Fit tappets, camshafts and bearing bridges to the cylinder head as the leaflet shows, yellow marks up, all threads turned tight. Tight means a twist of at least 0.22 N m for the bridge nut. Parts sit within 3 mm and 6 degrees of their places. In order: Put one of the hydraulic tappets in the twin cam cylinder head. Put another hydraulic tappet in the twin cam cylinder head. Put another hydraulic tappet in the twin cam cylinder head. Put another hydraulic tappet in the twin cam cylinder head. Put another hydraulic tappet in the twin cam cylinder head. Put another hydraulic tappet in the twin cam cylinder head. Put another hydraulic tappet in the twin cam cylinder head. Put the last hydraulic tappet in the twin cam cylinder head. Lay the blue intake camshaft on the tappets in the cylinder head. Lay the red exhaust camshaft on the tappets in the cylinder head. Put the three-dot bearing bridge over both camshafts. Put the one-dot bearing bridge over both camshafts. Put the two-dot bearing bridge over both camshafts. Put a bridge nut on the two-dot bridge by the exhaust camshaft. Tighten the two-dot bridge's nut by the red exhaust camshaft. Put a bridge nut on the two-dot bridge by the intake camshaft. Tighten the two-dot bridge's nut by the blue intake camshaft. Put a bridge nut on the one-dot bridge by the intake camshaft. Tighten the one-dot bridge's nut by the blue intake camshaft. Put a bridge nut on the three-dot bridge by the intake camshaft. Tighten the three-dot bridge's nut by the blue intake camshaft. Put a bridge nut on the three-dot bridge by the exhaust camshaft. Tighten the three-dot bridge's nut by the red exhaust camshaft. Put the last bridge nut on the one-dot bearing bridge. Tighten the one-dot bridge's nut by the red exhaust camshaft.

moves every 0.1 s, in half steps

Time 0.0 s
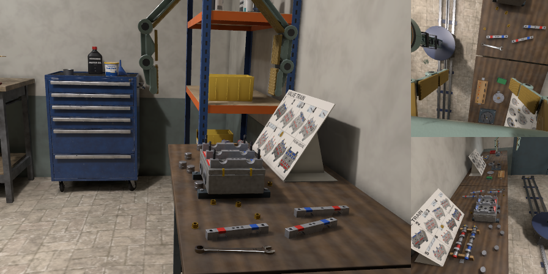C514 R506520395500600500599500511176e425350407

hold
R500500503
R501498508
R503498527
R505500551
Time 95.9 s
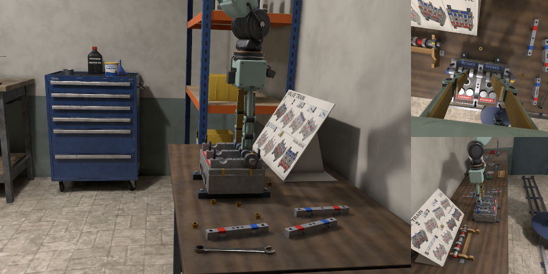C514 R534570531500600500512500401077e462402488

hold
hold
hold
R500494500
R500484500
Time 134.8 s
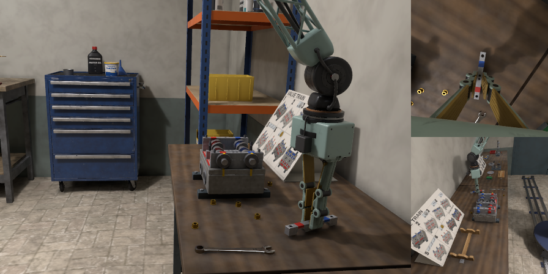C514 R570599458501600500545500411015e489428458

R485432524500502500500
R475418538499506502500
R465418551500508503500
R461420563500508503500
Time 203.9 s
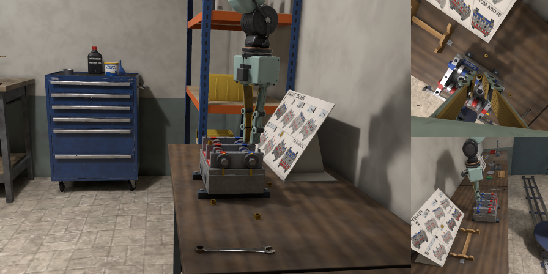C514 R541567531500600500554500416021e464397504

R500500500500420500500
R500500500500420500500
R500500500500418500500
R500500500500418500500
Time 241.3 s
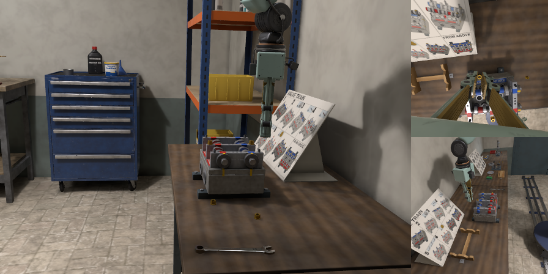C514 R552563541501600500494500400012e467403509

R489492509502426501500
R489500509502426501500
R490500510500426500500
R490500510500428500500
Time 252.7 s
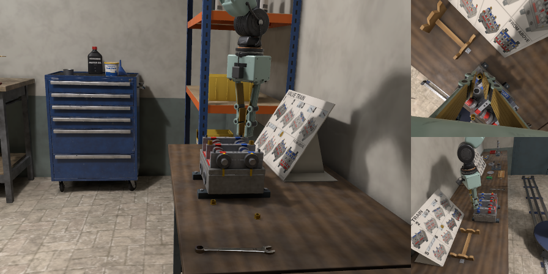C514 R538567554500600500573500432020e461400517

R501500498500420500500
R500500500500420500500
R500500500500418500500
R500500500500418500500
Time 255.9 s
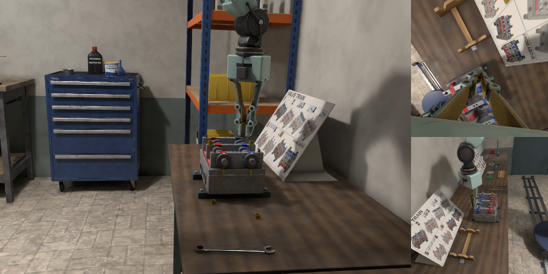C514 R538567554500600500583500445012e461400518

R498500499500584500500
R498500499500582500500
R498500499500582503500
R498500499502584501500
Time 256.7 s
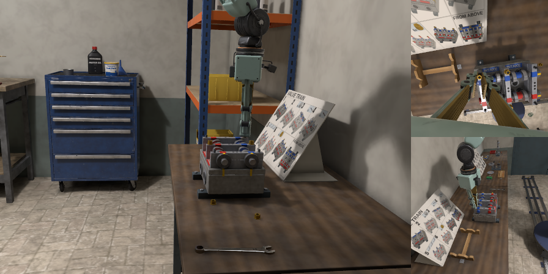C514 R538567554500600500475500403012e461400518

R498500499500582500500
R497500500500582500500
R497498500500584500500
R497498500500584500500
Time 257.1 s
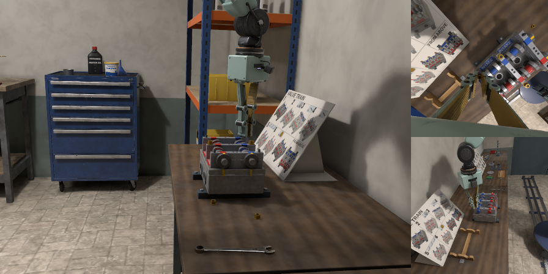C514 R538567554500600500423500436012e461400518

R499500502500582500500
R499500502502582501500
R499500502502584501500
R499500502500584500500
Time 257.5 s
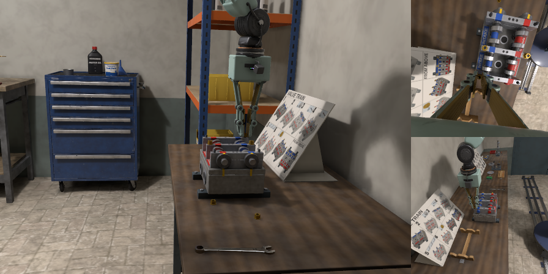C514 R538567553500600500400500492012e461400517

R499500502500584500500
R499500502500584500500
R500500500502584501500
R499500502500582500500
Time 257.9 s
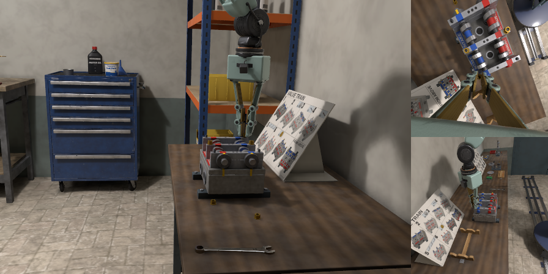C514 R538567554500600500414500552012e461400518

R500500500500578500500
R499500502500552500500
hold
R500498500500504500500
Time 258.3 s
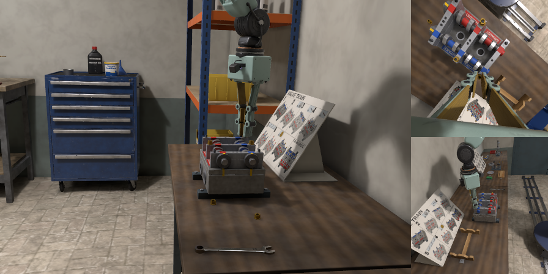C514 R538567554500600500440500580012e461401518

hold
hold
R500498500500498500510
R500498500500498500508
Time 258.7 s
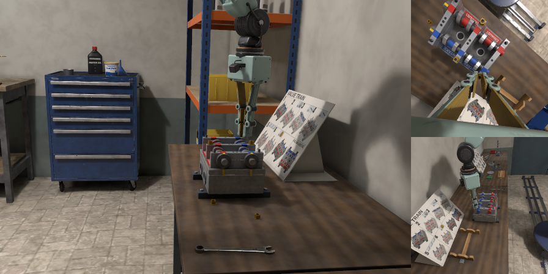C514 R538567554500600500440500580012e461401518

hold
R500500500
R500502500500498500500
R500502500500470500500
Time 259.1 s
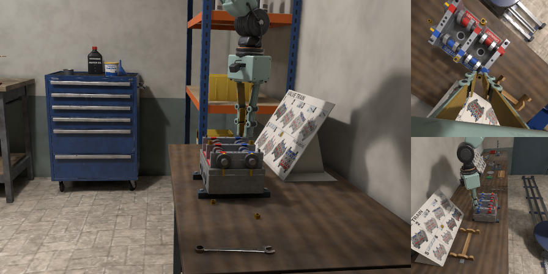C514 R538567554500600500438500578021e461400518

R500500500500436500500
R500500500500420500500
R500500500500416500500
R500500500500416500500
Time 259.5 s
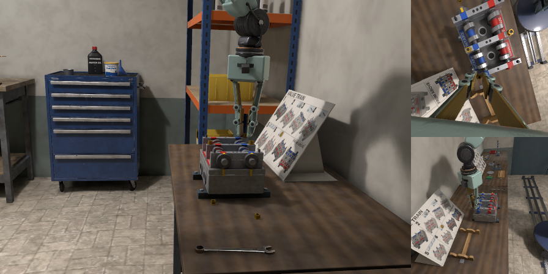C514 R538567554500600500405500531020e461400518

R500500500500416500500
R500500500502416501500
R500500500502416501500
R500500500500416500500
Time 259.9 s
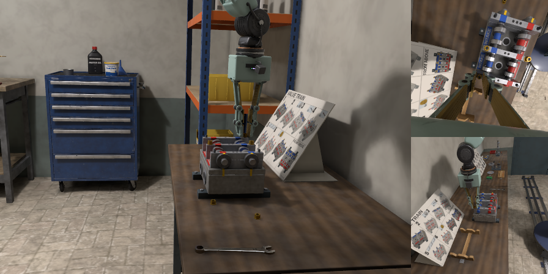C514 R538567554500600500403500477020e462400517

R500500500500418500500
R500500500500418500500
R500500500500416500500
R500498500500416500500
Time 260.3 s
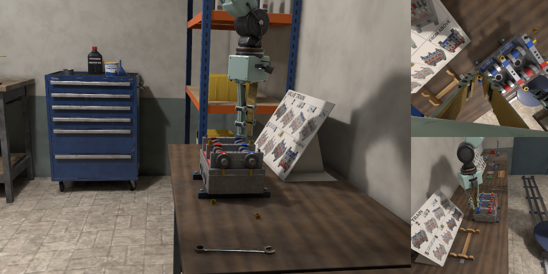C514 R538567554500600500434500425020e461400518

R500500500500416500500
R500500500500418500500
R500500500500418500500
R500500500500416500500
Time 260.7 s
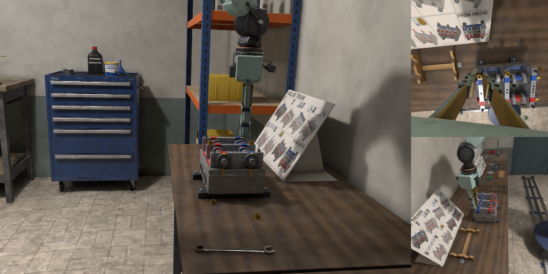C514 R538567554500600500497500400020e461400518

R500500500500416500500
R500500500500416500500
R500500500500418500500
R500500500500418500500
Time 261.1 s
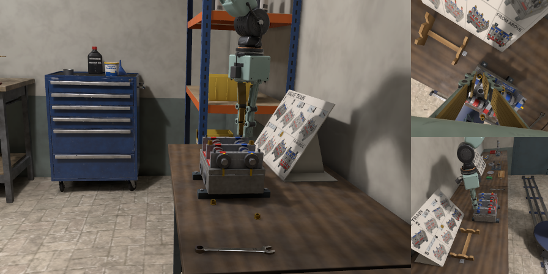C514 R538567554500600500556500417020e461400518

R500500500500416500500
R500500500500416500500
R500500500500418500500
R500500500500416500500
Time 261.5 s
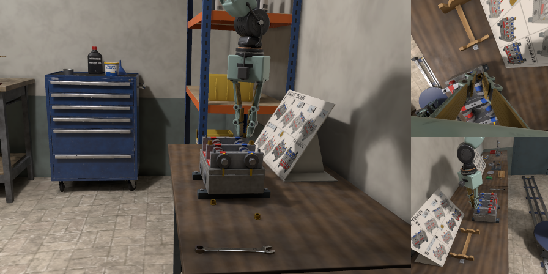C514 R538567554500600500594500465020e461400518

R500500500500416500500
R500500500500418500500
R500500500500418500500
R500498500500416500500
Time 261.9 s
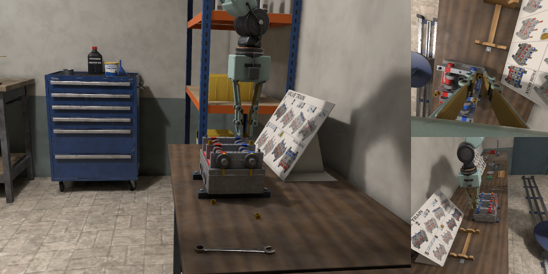C514 R538567554500600500597500526020e461400518

R500500500500416500500
R500500500500416500500
R500500500500418500500
R500500500500418500500
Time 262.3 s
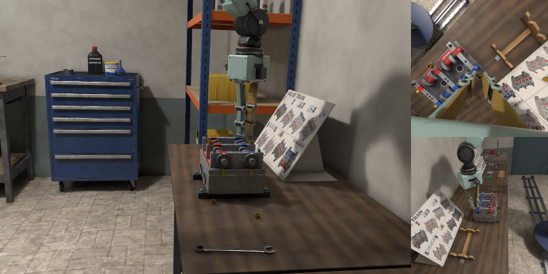C514 R538567554500600500564500577020e461400518

R500500500500424500500
R500500500500454500500
hold
hold
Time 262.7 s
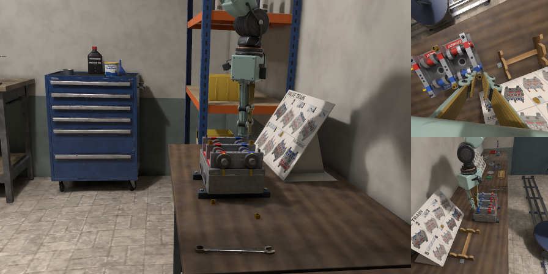C514 R538567554500600500539500592020e461400518

R500500500500500500480
hold
hold
hold
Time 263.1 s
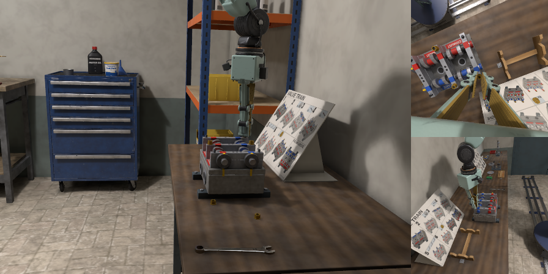C514 R538567554500600500539500592012e461400518

hold
hold
R500500500500508500500
R500500500500538500500
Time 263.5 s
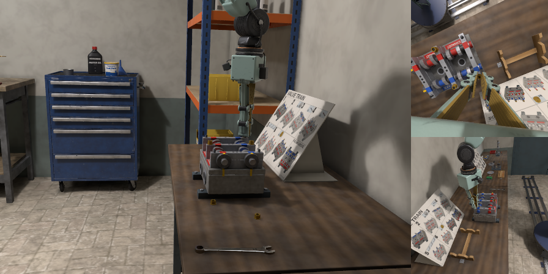C514 R538567554500600500544500590012e461400518

R500500500500568500500
R500500500500582500500
R500500500500584500500
R500500500500584500500
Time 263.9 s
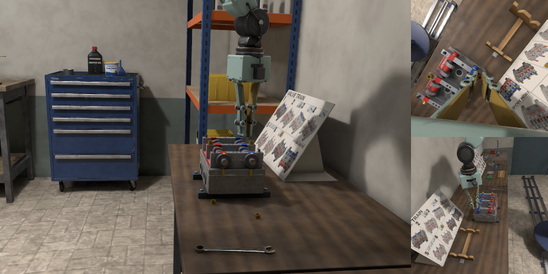C514 R538567554500600500587500549012e461400518

R498500499500584500500
R498500499500584500500
R498500499500582500500
R498500499500582500500
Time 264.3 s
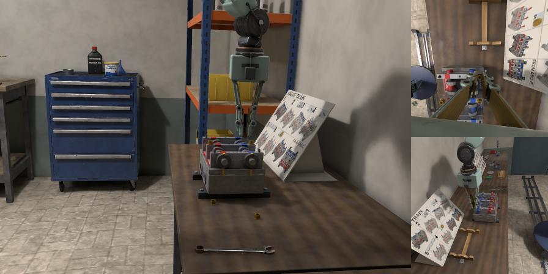C514 R538567554500600500599500490012e461400518

R498500499500584500500
R498500499500584500500
R498500499500582500500
R498500499500582500500
